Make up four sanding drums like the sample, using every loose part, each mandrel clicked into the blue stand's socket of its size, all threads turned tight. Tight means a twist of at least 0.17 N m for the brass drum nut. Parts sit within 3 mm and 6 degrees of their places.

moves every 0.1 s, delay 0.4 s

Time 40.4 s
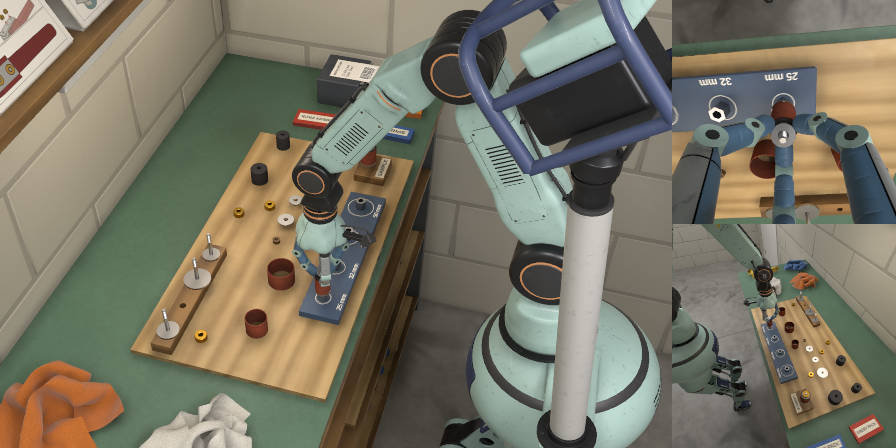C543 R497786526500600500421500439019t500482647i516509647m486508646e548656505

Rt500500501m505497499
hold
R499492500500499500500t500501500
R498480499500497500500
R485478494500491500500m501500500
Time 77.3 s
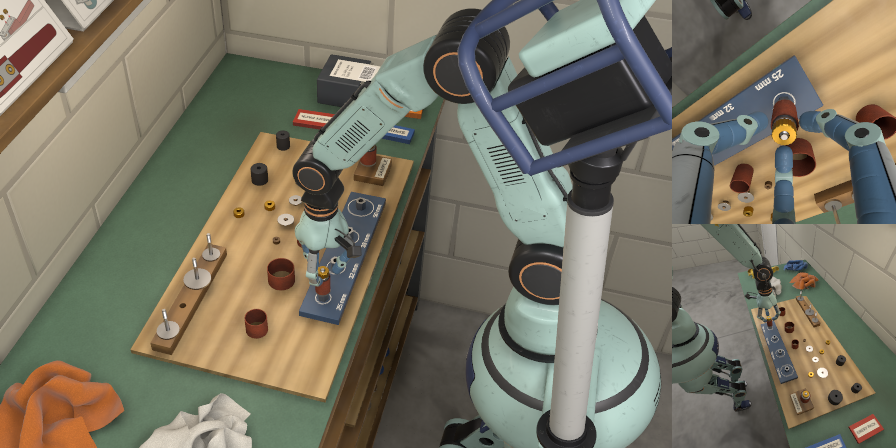C543 R497785526500600500404500474034t500475647i522512647m479512646e549656504

R500500500500444500500
R500500500500445500500
R500500500499446500500
R500500500499446500500
R500500500500444500500
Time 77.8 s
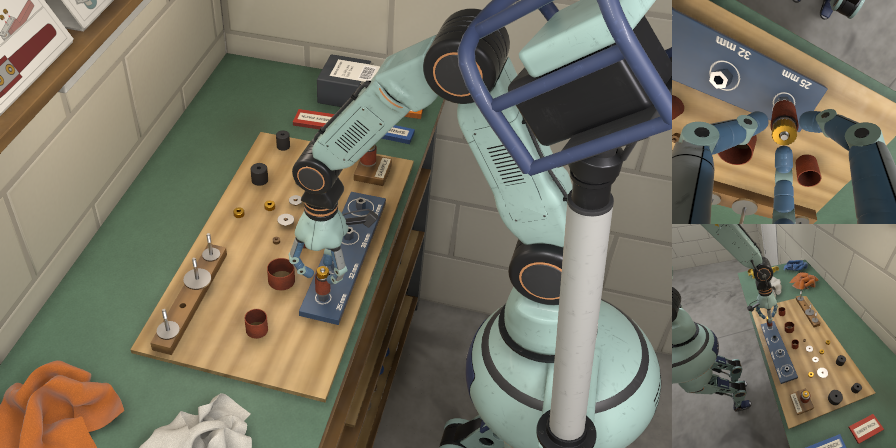C543 R497785526500600500474500404034t500475647i522512647m479512646e549656504

R500500500500458500500m499501500
R500500500500480500500
hold
hold
hold
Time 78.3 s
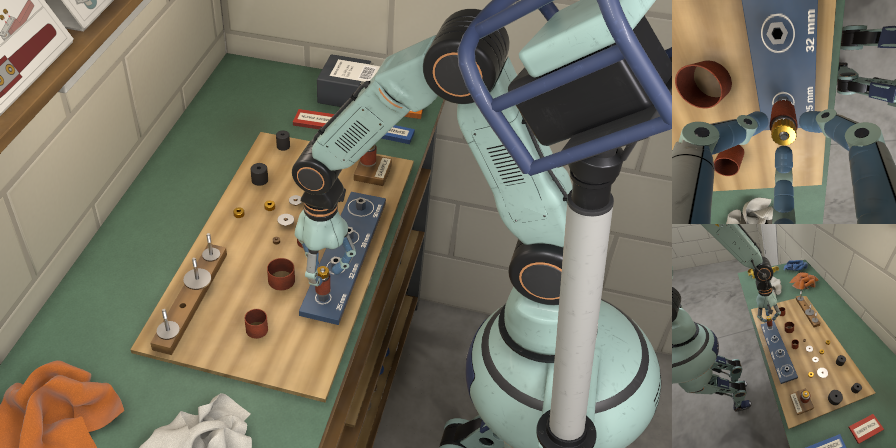C543 R497785526500600500570500428034t500475647i522512647m479512646e549656504

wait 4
Rt500505500i496498500m509495500
hold
Rt500505500i495498500m504498500
Rt500505500i495497500m501499500
Rt500505500i496497500
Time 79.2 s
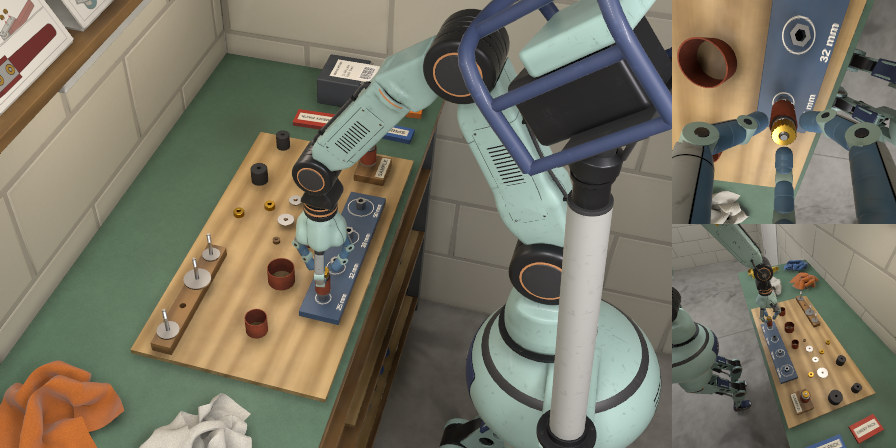C543 R497785526500600500581500442035t500475647i522512647m478513646e549656504

Rt500505497i493496496m509495496
Rt500511494i486492491m518490490
Rt500513493i484490490m520489489
R500500500500511500500t500512494i485492491m517490490
R500500500500531500500t500513493i484491490m518489489
